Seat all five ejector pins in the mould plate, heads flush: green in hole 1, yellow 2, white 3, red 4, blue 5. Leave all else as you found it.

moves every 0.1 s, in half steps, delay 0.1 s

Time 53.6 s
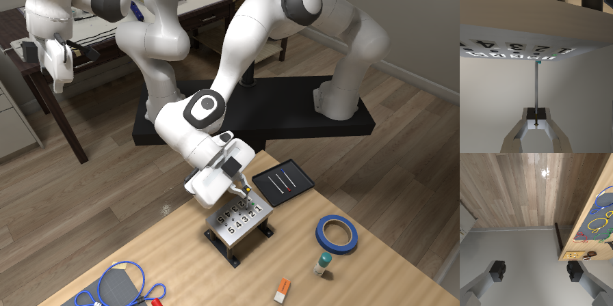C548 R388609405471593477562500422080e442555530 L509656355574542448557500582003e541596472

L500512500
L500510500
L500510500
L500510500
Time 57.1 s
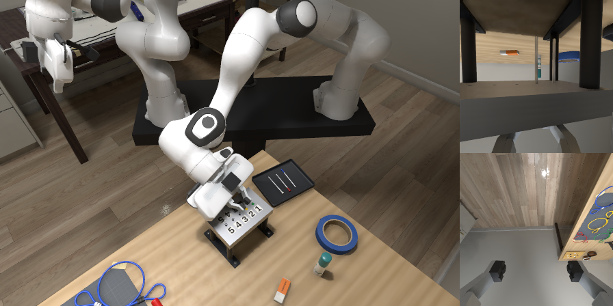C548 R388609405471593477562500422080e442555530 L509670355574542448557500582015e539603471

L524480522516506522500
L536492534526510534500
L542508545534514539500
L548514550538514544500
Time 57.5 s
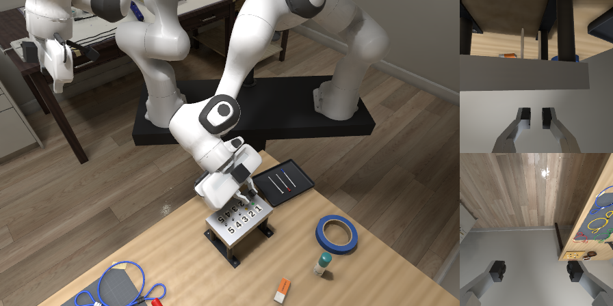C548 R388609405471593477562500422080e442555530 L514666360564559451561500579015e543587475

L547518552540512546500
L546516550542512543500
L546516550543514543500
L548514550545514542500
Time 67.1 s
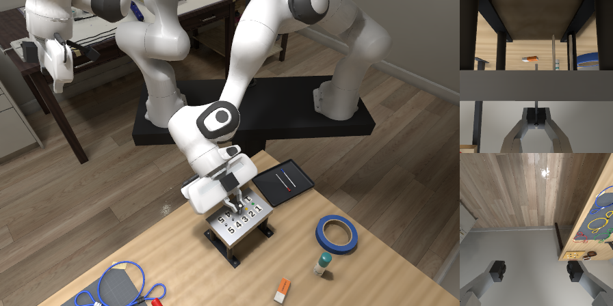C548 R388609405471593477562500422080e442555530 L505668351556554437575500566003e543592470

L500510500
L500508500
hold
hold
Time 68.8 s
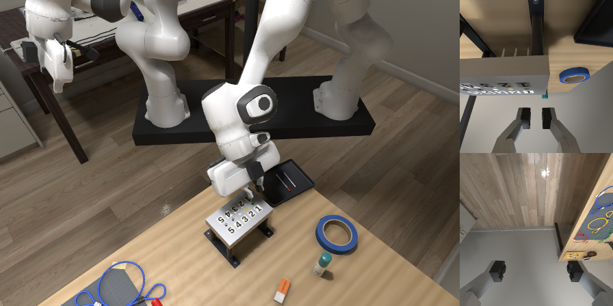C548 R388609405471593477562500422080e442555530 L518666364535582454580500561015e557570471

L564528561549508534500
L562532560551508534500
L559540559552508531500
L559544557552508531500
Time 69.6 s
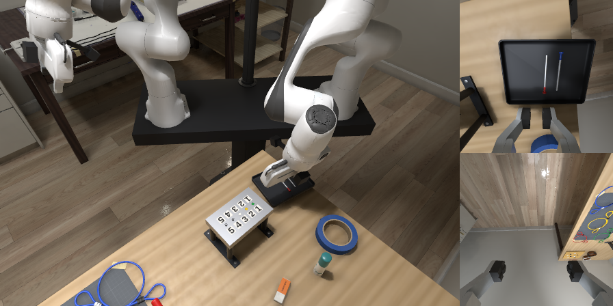C548 R388609405471593477562500422080e442555530 L543684389488597521587500549015e585556461

L511548513525502513500
L504532505
L499514503503500503500
L500506500
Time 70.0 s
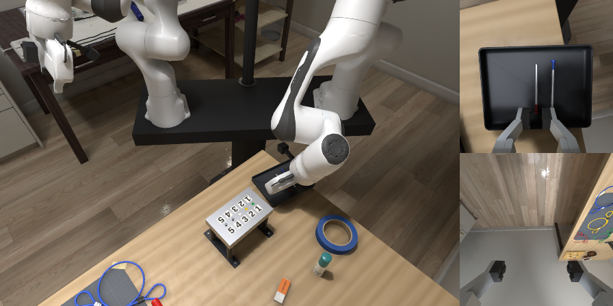C548 R388609405471593477563500422080e442555530 L544693392481592535588500547015e585562452

L501500497500500500500
L500500500
hold
hold
L500504500
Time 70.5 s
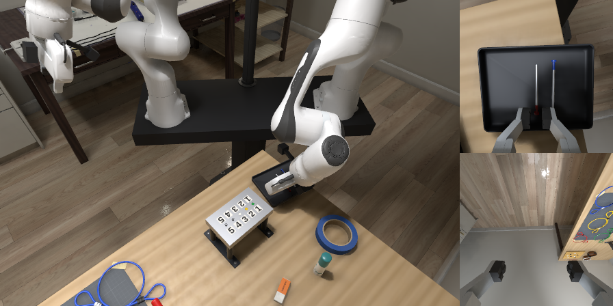C548 R388609405471593477562500422080e442555530 L545693392481591536588500547015e585562452

L500510500
L502518499
L502520499
L500520500502500499500
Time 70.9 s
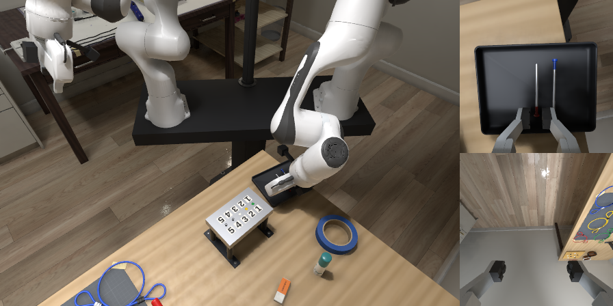C548 R388609405471593477562500422080e442555530 L545695391481592536588500547015e584563451

L500518500
L500514500e489508497
L500508500
hold
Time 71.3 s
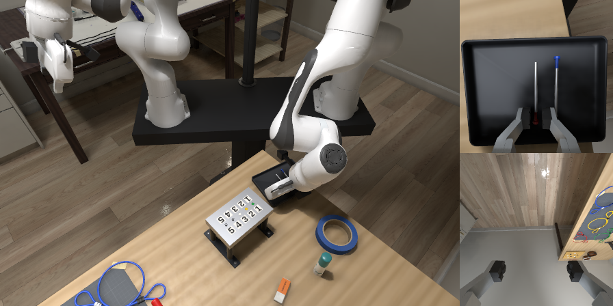C548 R388609405470593477562500422080e442555530 L545699391481591536588500547015e583566449

hold
L500500500500500500486
hold
hold
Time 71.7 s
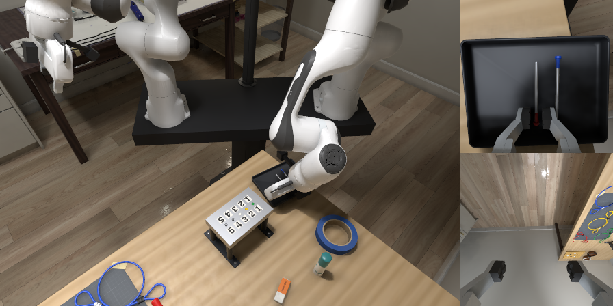C548 R388609405471593477562500422080e442555530 L545699391481591536588500547015e582566449

hold
hold
hold
L500486500
L500468500498502501500
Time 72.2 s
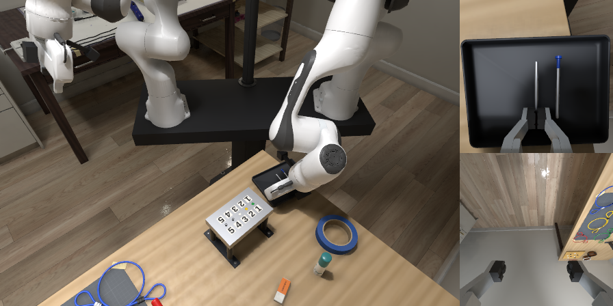C548 R388609405471593477562500422080e442555530 L545699391481591537588499547003e582566449

L500446500493510498500
L500438500487520494500
L501436497480532492500
L501442496474542492500
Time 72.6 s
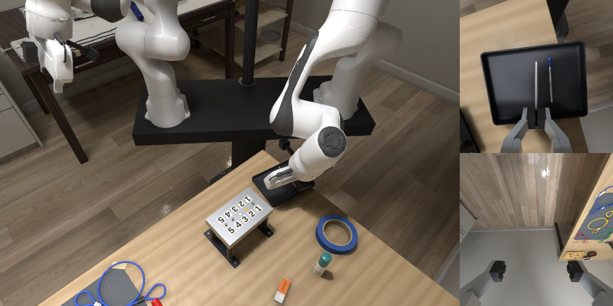C548 R388609405471593477562500422080e442555530 L545689391485593533592501540003e585560455

L495446491470548493500
L489448487468548493500
L485452480470546497500
L479458473469546502500
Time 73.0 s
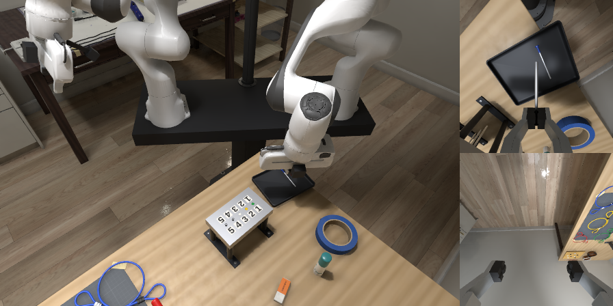C548 R388609405471593477562500422080e442555530 L544675389500599512600500502003e588553465

L470462468468548504500
L466464467468546506500
L466468467471546509500
L465470465473546513500
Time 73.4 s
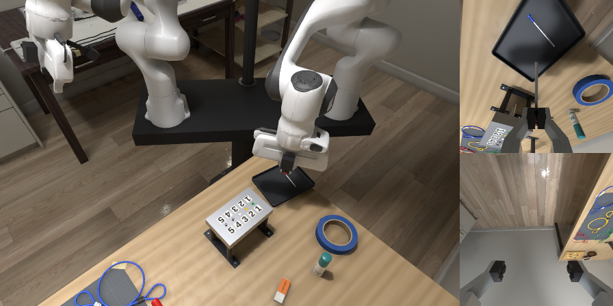C548 R388609405471593477562500422080e442555530 L537667382496599489594500466003e590551469

L464472461472546518500
L464472461473546519500
L463474464477544520500
L463476464480544521500
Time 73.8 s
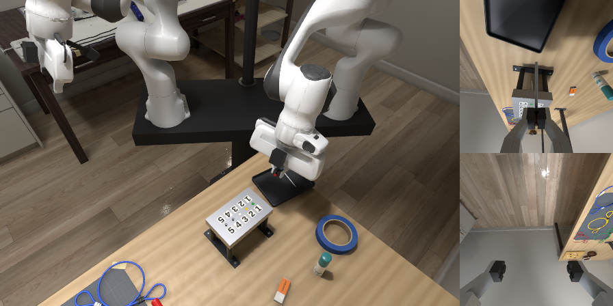C548 R388609405471593477562500422080e442555530 L530661375480595475578500437003e591551468

L464480466480542523500
L466484467485540524500
L464484466487542523500
L460486462488544527500
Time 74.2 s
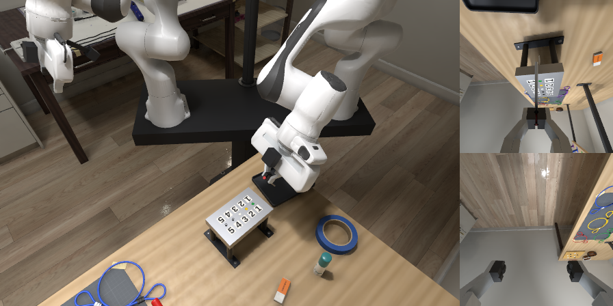C548 R388609405471593477562500422080e442555530 L521656366453584473550500413003e595553460

L458486463491546530500
L458486463493548532500e538540437
L458488461494548533500e534548436
L458490463499548534500
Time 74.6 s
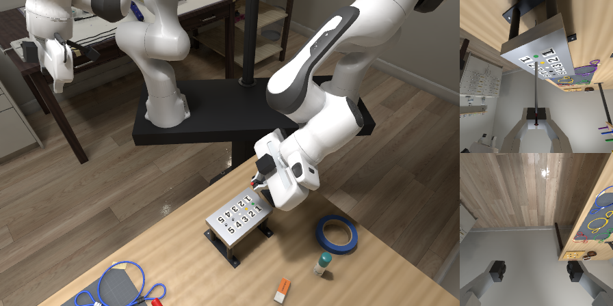C548 R388609405471593477563500422080e442555530 L512653358430570488516500401003e603560447

L458492463502548533500
L459492465504548532500
L467502471506540530500
L477514476506530523500
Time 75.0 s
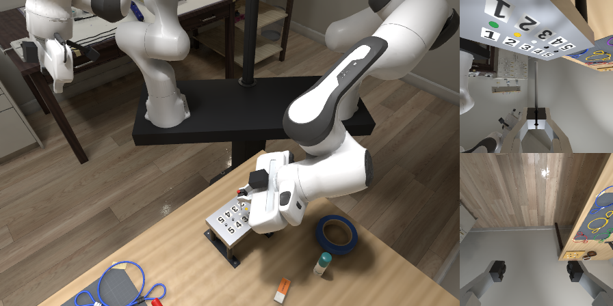C548 R388609405470593477563500422080e443555530 L503651350416552517480500402003e607576433

L486522488504520513500
L493526498
L499520503
R500500500 L499510503500500500500
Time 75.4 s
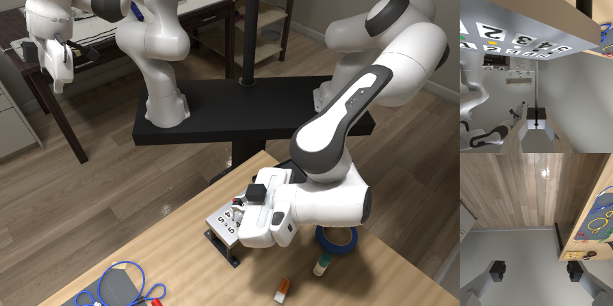C548 R388609405470593477562500422080e442555530 L501655347415544528469500405003e606588425

hold
hold
hold
L500502500
L500506500
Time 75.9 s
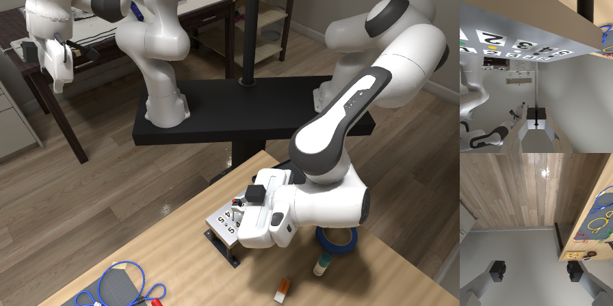C548 R388609405471593477562500422080e442555530 L500655347415544528468500405003e606589425

L500510500
L500512500
L500512500
L500512500
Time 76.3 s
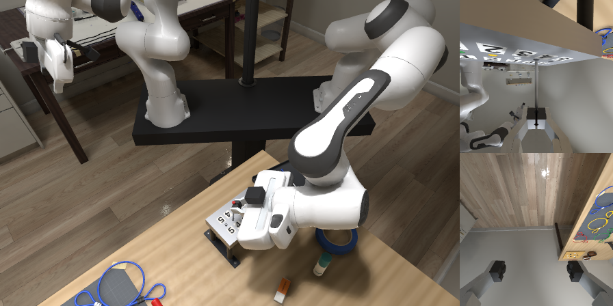C548 R388609405471593477562500422080e442555530 L500657347415544528468500405003e606590424

L500510500
L500510500
L500512500
L500512500
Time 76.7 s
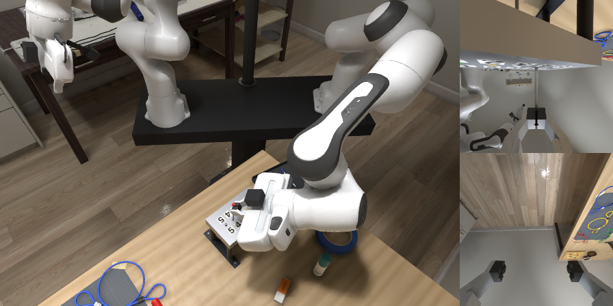C548 R388609405471593477562500422080e442555530 L500660347415544528468500405003e606591424

L500512500
L500510500
L500512500
L500512500
